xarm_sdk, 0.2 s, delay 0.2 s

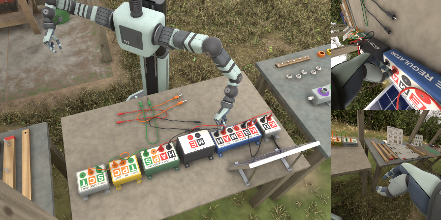R 350 -367 255, 5 53 -85, 99 -10 0, 14, tips 12 21 104, 13 58 105, 6 36 62, -8 34 55. L 304 651 81, 38 60 -70, -69 69 22, 0, tips 13 -36 103, 14 -46 106, 5 -37 58, -8 -35 51. Base. Camera 1078 703 1238, -52 -27 -81, -46 89 0
right.set_servo_cartesian([350.4, -367.5, 255.0, -179.8, -31.9, 84.1])
right.set_gripper_position(146)
right.move_thumb(12.4, 20.7, 104.3)
right.move_index(12.6, 58.2, 105.0)
right.move_middle(5.5, 36.3, 62.1)
right.move_ring(-8.1, 34.2, 55.3)
left.set_servo_cartesian([303.8, 651.4, 81.1, 163.0, 42.6, -146.8])
left.set_gripper_position(0)
left.move_thumb(13.4, -35.9, 103.4)
left.move_index(13.6, -45.7, 106.1)
left.move_middle(5.3, -36.9, 57.5)
left.move_ring(-8.4, -34.8, 50.7)
base.move(0.0, 0.0, 0.0)

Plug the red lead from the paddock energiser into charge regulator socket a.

right.set_servo_cartesian([349.7, -367.9, 255.1, -179.9, -31.9, 84.1])
right.set_gripper_position(150)
right.move_thumb(12.3, 20.6, 104.3)
right.move_index(12.6, 57.7, 105.0)
right.move_middle(5.5, 36.4, 62.3)
right.move_ring(-8.1, 34.2, 55.4)
left.set_servo_cartesian([309.5, 654.7, 95.3, 162.3, 43.5, -147.2])
left.move_thumb(13.7, -40.5, 101.5)
left.move_index(16.3, -32.4, 101.9)
left.move_middle(5.3, -36.8, 57.0)
left.move_ring(-8.4, -34.9, 50.7)
